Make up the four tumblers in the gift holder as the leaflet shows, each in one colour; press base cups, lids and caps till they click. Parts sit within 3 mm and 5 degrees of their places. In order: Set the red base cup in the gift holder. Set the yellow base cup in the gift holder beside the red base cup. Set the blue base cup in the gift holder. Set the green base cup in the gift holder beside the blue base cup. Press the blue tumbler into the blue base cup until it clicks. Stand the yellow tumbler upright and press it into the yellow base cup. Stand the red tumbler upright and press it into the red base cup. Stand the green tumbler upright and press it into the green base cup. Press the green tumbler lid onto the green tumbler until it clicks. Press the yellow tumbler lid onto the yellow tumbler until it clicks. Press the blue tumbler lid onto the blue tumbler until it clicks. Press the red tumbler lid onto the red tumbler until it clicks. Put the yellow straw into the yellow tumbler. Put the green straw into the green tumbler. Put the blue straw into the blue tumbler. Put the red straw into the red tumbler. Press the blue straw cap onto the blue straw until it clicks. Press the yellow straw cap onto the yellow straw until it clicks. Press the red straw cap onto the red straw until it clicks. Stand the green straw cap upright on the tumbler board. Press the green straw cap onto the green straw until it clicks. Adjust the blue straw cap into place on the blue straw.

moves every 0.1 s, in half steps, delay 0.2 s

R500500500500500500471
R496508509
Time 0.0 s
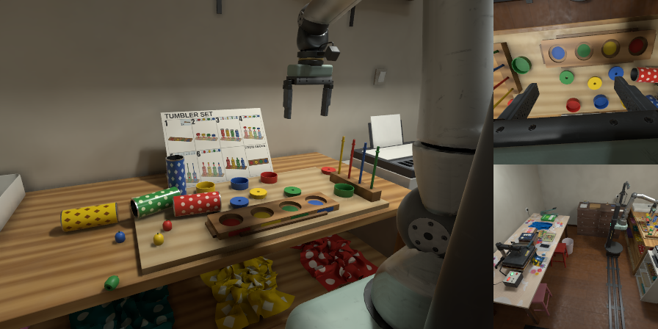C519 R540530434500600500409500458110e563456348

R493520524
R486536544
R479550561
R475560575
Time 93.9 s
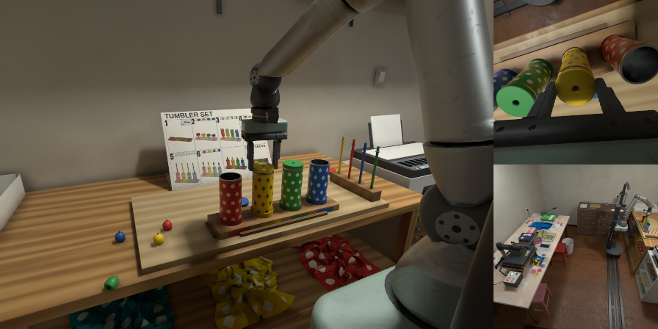C519 R511563423500600500403500478056e561460362

R500526500
R500528500
R500526500
R500518500
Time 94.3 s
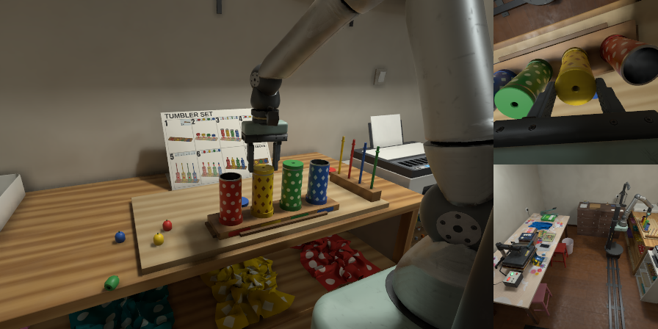C519 R511564423500600501403500477056e560460362

R500508500
R500498500
R500490500
R500488500
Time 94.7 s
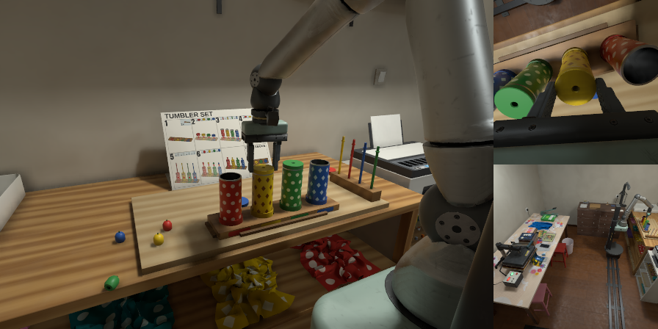C519 R511564423500600501403500477056e561460362

hold
hold
hold
R500504500
R500510500
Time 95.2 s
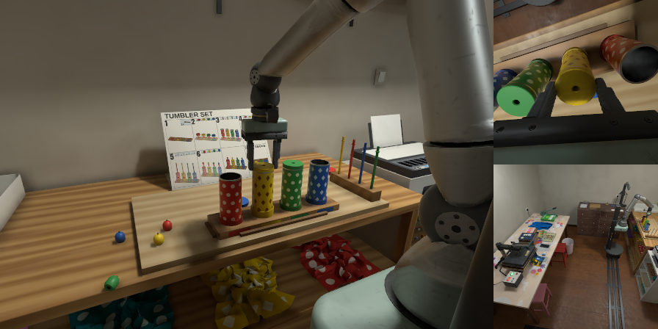C519 R511563423500600500403500478056e561460361

R500508500
hold
hold
R500500500498500499519
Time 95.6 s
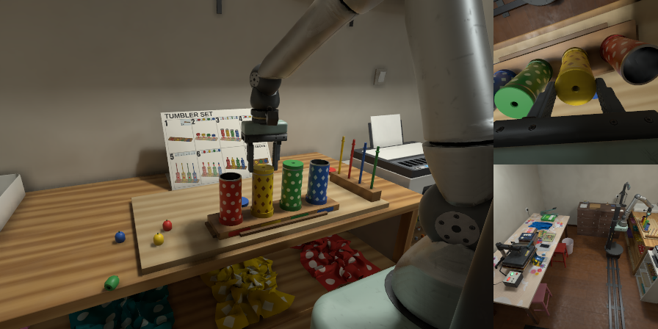C519 R511564423500600500403500478056e560460362

hold
R500502500500500500500
hold
R500494500
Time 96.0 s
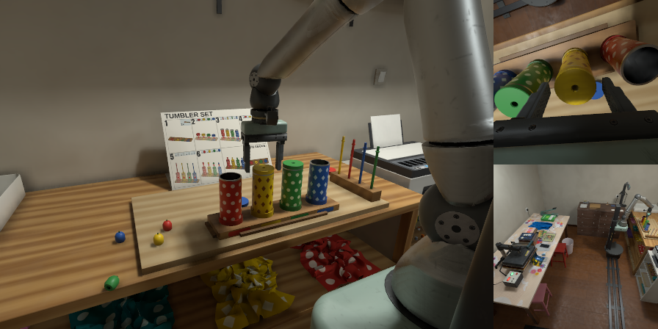C519 R511564423501600500403500478075e560460362

R500484500
R492470509497500501500
R476456527491500499500
R461462549488500496500
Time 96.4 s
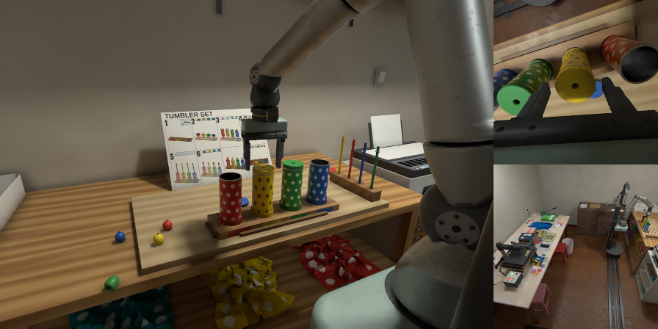C519 R511562423500600500403500478075e561460362

R448486564488500496500
R444518566485500497500
R452550559485502497500
R465574544487502498500
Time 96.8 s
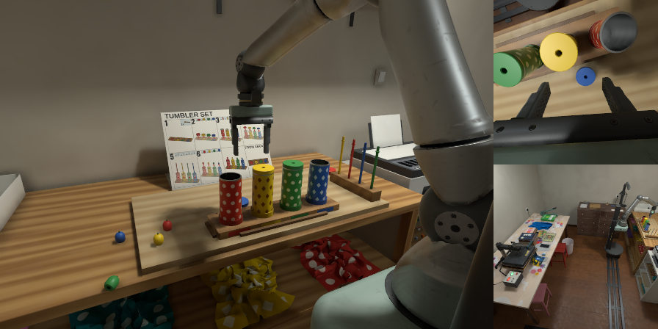C519 R501556434502600491403500478075e554464371

R478588524487500498500e452554555
R490594510488500496500
R496592502490500498500
R500574500491500499500
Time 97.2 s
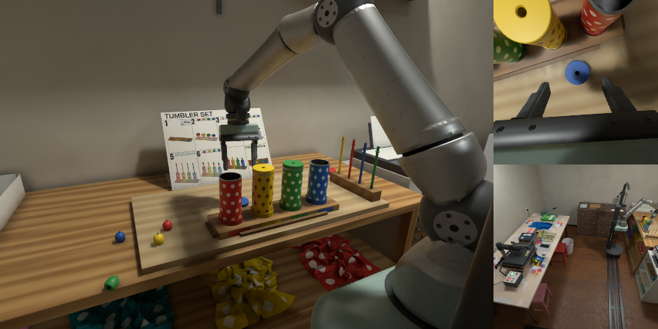C519 R495573442505598479402500478075e542477386

R500546500
R500524500
hold
hold
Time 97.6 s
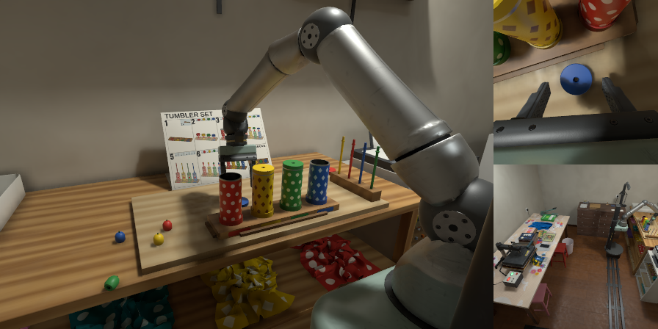C519 R494586442506596474402500478075e537485394

hold
hold
R499524497
R499548497
R498552499
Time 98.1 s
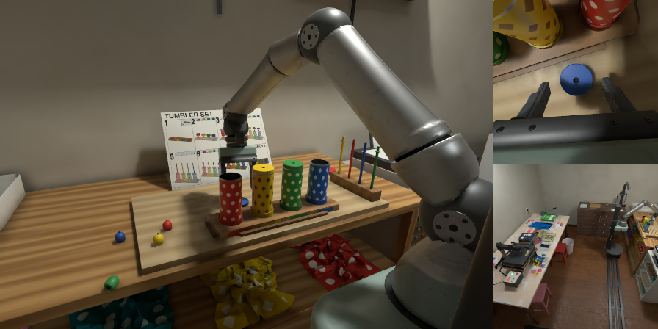C519 R494587442506597475402500478075e537485394

R500542500
R500524500
hold
hold
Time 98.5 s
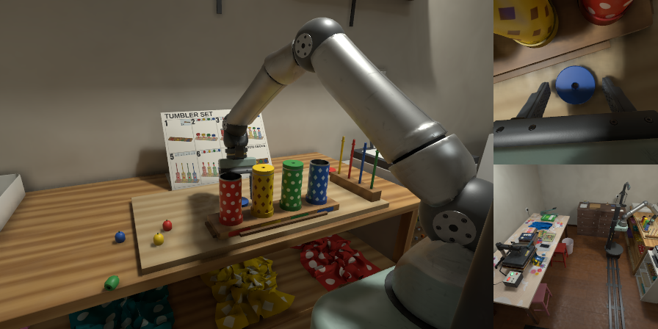C519 R494597442506597475402500478075e535489397

R500500500500500500460
R500500500500500500460
R500500500500500500460
R500500500500500500490
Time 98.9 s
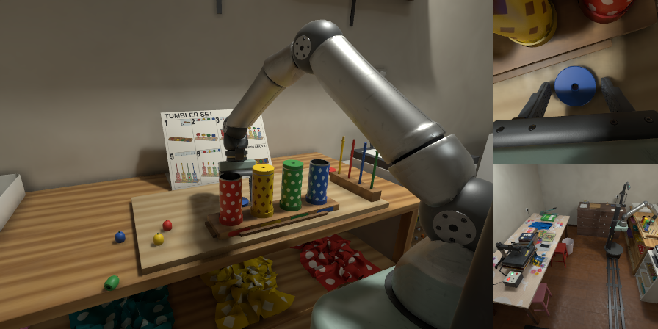C519 R494598442506597475402500478058e534490397

R500498500500500500490
R500488500500500500490
R500472500
R500444500500498500500
R503420499500496500500
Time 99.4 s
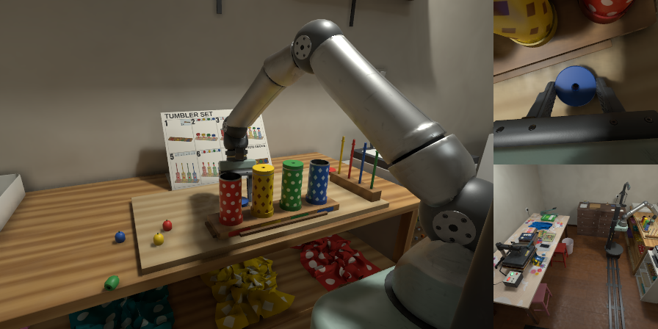C519 R494597442506597475402500478057e535489397

R510402500500494500500
R522398500500494500500
R539400500500494500500
R556408500500492500500
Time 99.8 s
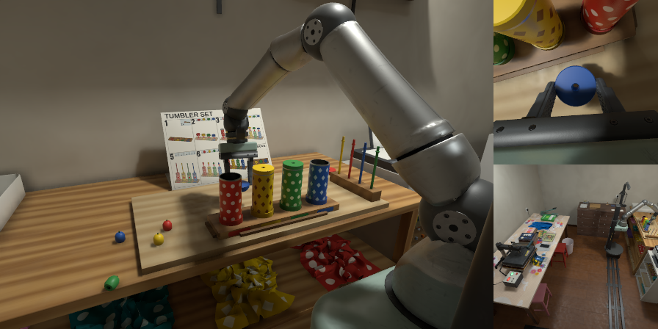C519 R495584442506597475403500476057e539482392

R573422500498492499500
R588436500498492499500
R595448500500494500500
R599454501500494500500
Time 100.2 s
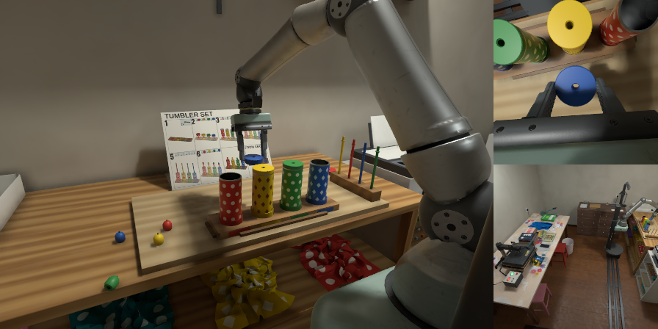C519 R507560442507597476405500470057e548473385

R601456502498492499500
R601460502498492499500
R602468500500492500500
R602482500501494498500
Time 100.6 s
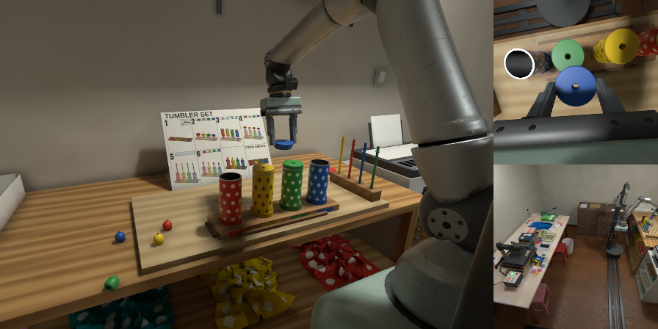C519 R529550442508597476406499465057e560465378

R585522500501494498500
R558558501498494499500
R529556501498496499500
R509536501
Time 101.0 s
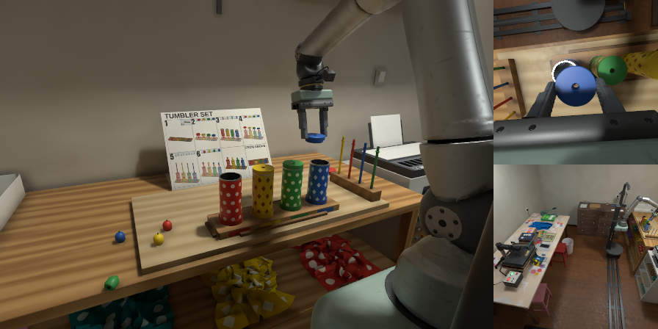C519 R550547442510597477408500460057e567462373

R500518500
hold
hold
hold
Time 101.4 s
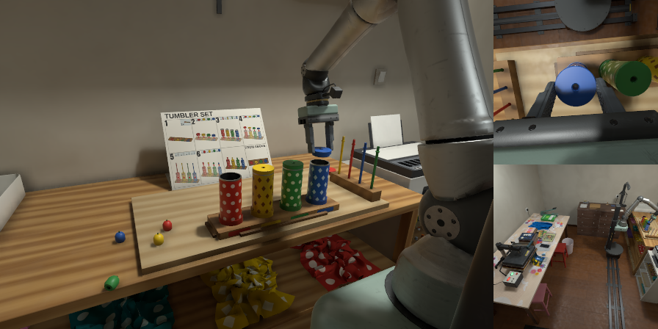C519 R554556442511597476409500459057e567463375

R497508501
R497518501
R499522502
R500522500
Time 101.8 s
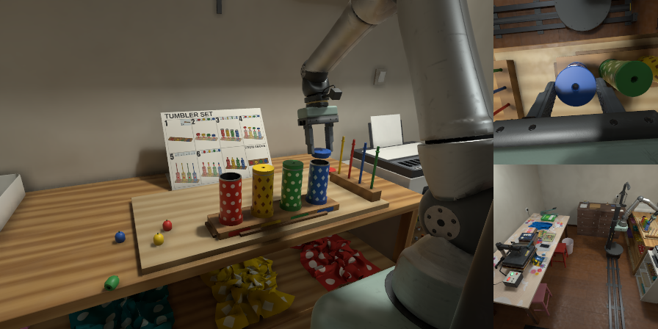C519 R554558442511597476409500459057e567463376

R500518500
R499512502
hold
R500502500
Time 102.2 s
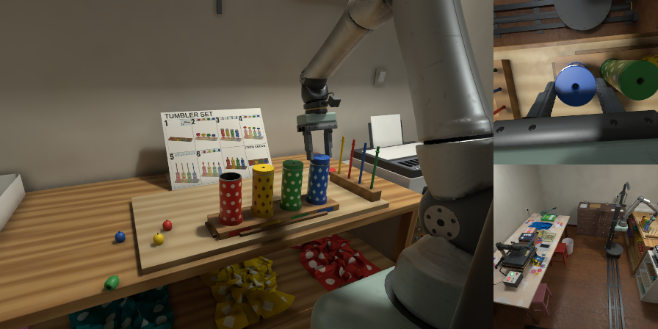C519 R554562442511597476409500459057e566464377

hold
hold
R501508498
R501516498
R501520498
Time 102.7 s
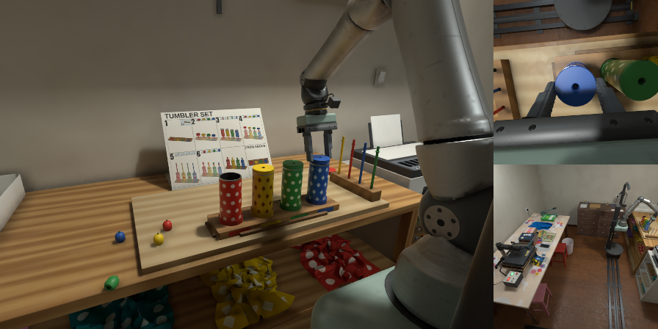C519 R554563442511597476409500459057e566464378

R499524497
R499526497
R499524497
R499516497
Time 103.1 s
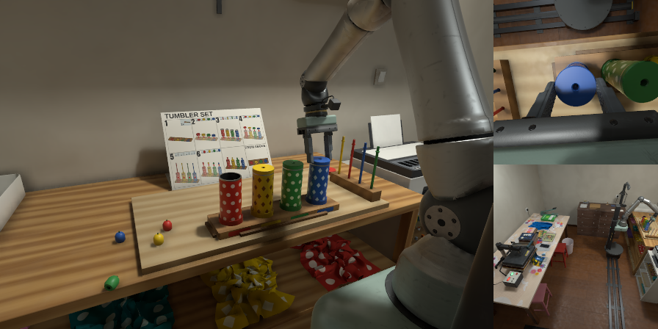C519 R554564442511597477409500459057e566464378

R498506499
R498496499
R498488499
R498488499
hold
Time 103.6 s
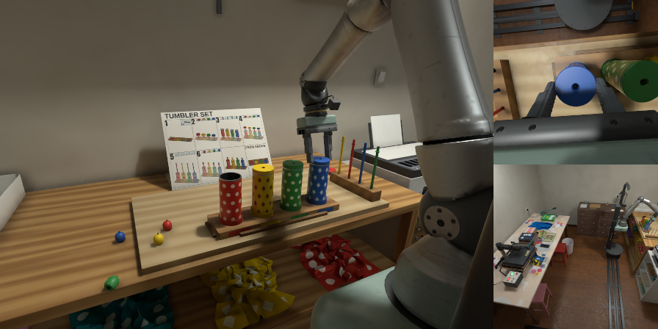C519 R554564442511597476409500459057e566465378

R499498502
hold
hold
R500504500
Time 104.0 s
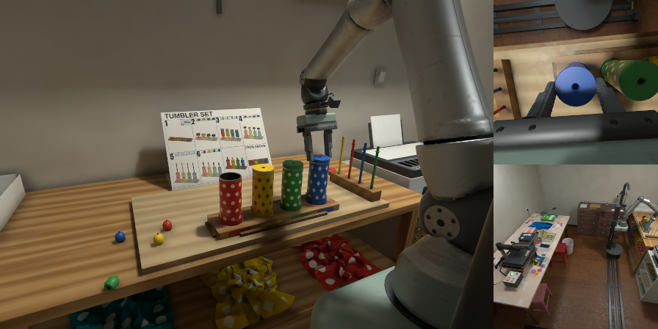C519 R554562442511597477409500459057e566464378

R500506500
R500504500
hold
hold
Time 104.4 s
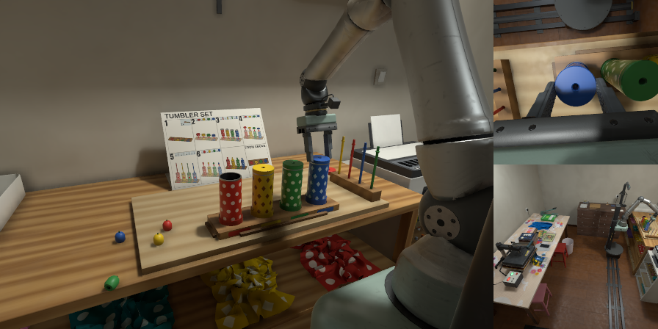C519 R554563442511597476409500459057e566464378

R498500499500500500518
hold
hold
hold
R500498500
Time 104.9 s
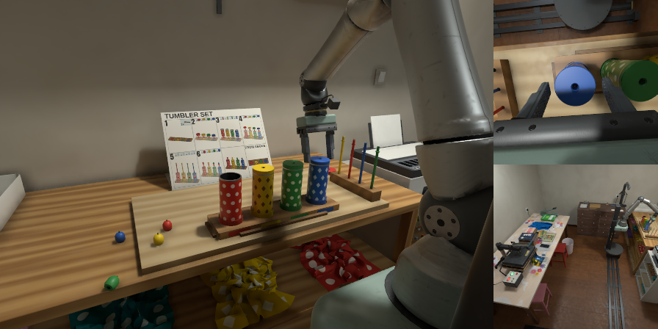C519 R554563442511597477409500459075e566464378

R500488500
R502472504502500501500
R509444516503498502500
R515424535505494503500
R527440563506494502500
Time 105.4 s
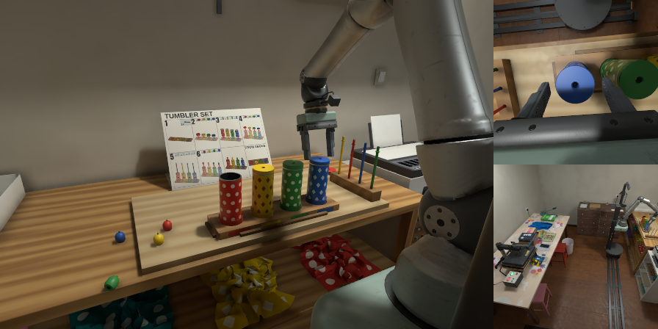C519 R554560442510597477409500459075e567464377

R537468587506494502500
R541494602507494505500
R543508603507494505500
R544516601508494503500
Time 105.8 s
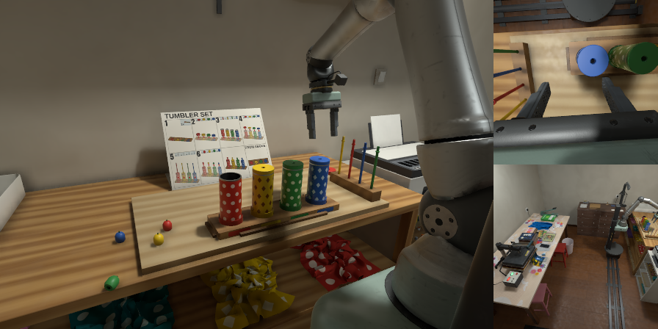C519 R559547455509598482411500455075e568465380

R543518600508494503500
R544516601508494503500
R543518603508494503500
R541522602508494503500
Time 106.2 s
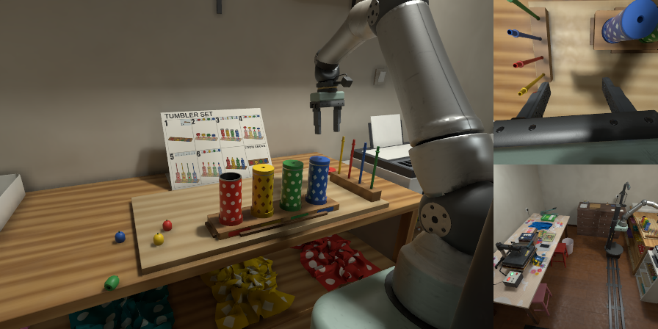C519 R569550478507599487413499450075e570475397

R541528599509494504500
R537542591508494506500
R534558582507494505500
R524582563507494505500
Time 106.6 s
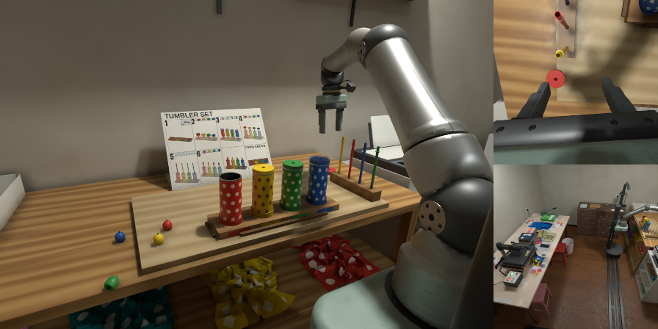C519 R578554500505600492416500446075e575491414

R518596544508494503500
R509598526508494503500
R501596513507494505500
R498568503
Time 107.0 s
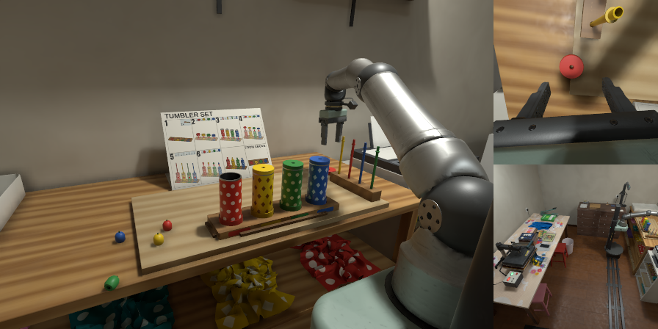C519 R584571514502600497418500443075e580509426

R500538500
R498518499
hold
hold
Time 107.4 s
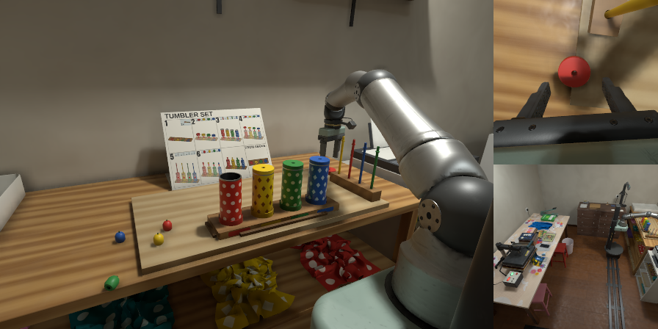C519 R585586516500600500420500440075e580512427

hold
R504514501
R507530500
R506542499
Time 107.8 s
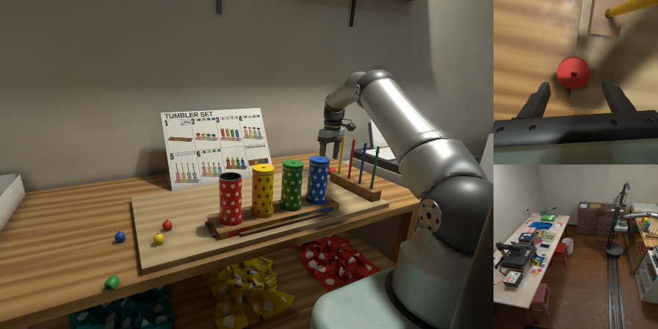C519 R584587516500600500420500440075e580512427

R501542498
R500534500
R500524500
R500512500
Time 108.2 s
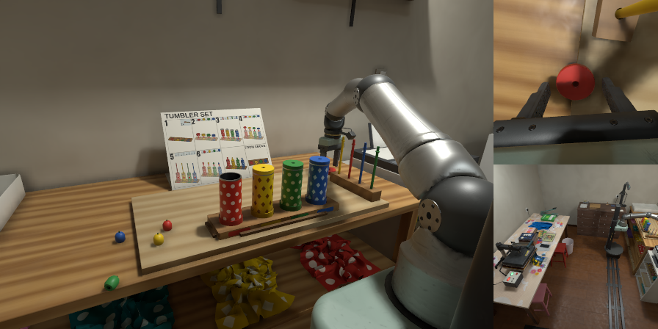C519 R585596516500600500420500440075e581514428

hold
R500500500
hold
R500500500500500500460
R500500500500500500460
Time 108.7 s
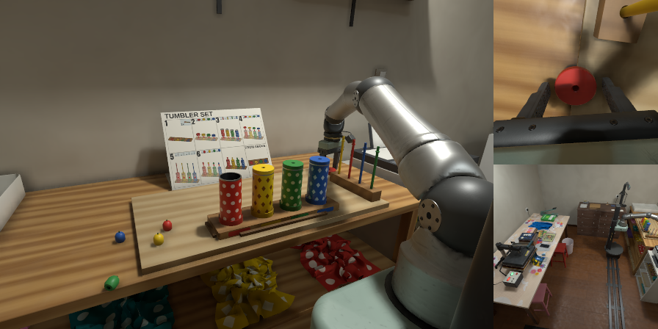C519 R585598516500600500420500440075e581516429

R500500500500500500460
R500500500500500500490
R500498500500500500490
R500488500500500500490
R500474500
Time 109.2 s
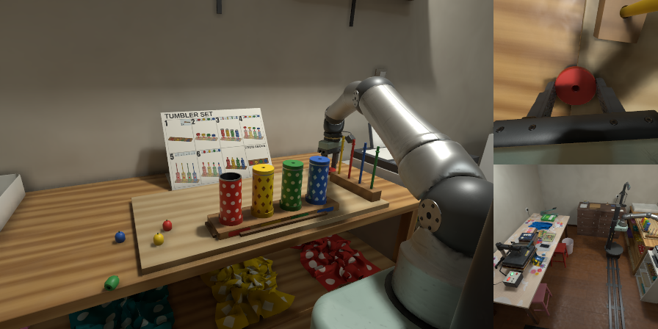C519 R585598516500600500420500440056e581516429

R498452499
R493432493500502500500
R477420477
R461422458500504500500
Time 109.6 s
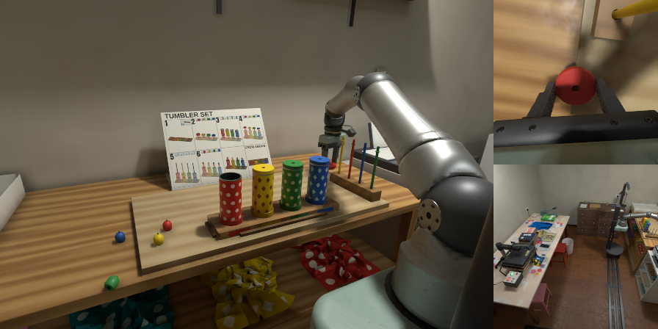C519 R585591515500600500420500441056e580513427

R448438442
R440454432498504499500
R434466427498504499500
R432474426500504500500
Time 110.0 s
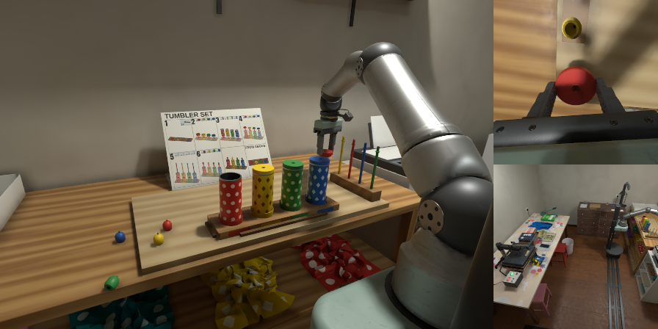C519 R576575505500600501418500443056e576497419

R432478426500504500500
R430478425499504502500e466450440
R430480425497504501500
R430478425498504499500
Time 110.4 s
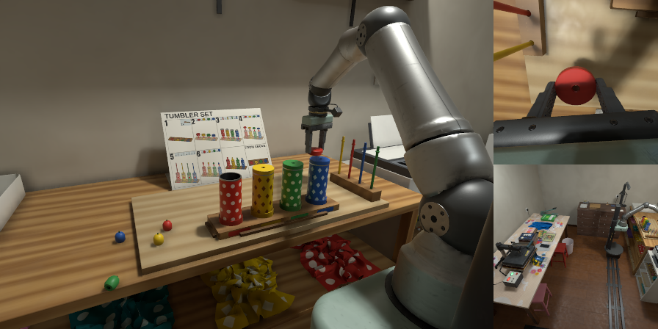C519 R562570491500600501416501445056e569482405

R432478426500504500500
R430478425500504500500
R430480425499504502500
R430480425499504502500
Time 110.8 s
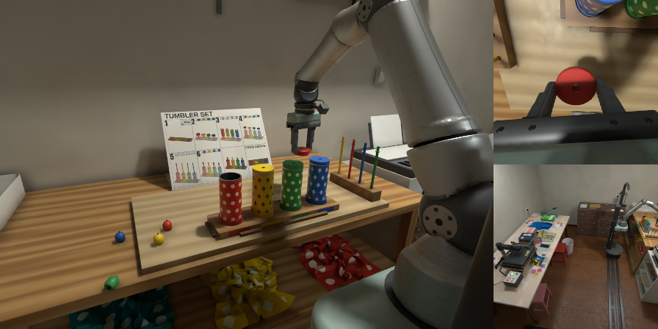C519 R545565472500600501414501448056e563472392

R432478426498504499500
R432478426498504499500
R430480425500504500500
R431478423500504500500
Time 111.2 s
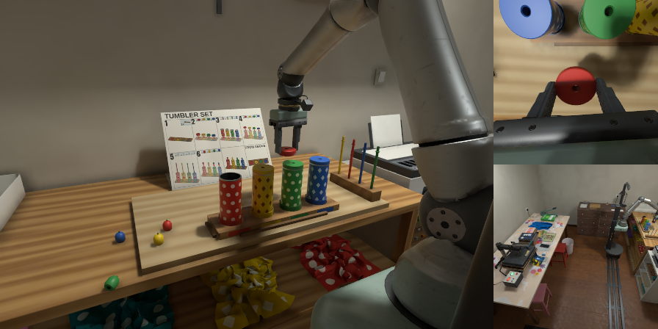C519 R529560456500600500413501451056e560466379

R430478425499504502500
R432480426499504502500
R432480426500504500500
R430480425498504499500
